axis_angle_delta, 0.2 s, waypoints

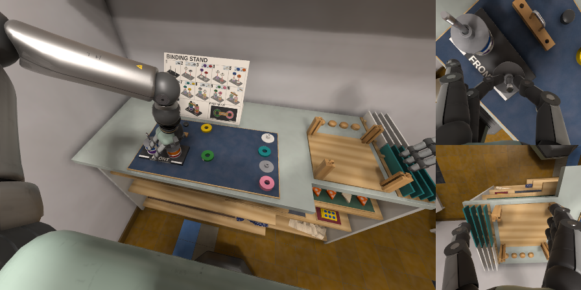R 472 -504 240, 0 0 -100, 0 100 0, 126, tips 0 -75 145, 23 74 147, 0 74 147, -23 74 147. L 515 283 85, 24 24 -94, 72 -70 0, 13, tips 0 17 144, 23 -83 143, 0 -14 146, -23 -79 145. Base. Head 12 50. Camera 130 14 596, 63 13 -77, 20 -98 0

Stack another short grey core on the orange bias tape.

right position: 0.0 0.0 0.0; rotation: -0.50 -0.85 0.15 0.1
left position: 0.0 0.0 0.0; gripper: 1.4; thumb: 0.0 0.1 0.0; index: 0.0 0.1 0.0; middle: 0.0 -0.1 0.0; ring: 0.0 0.0 0.0
base: 0.0 0.0 0.0
head: -0.1 0.0
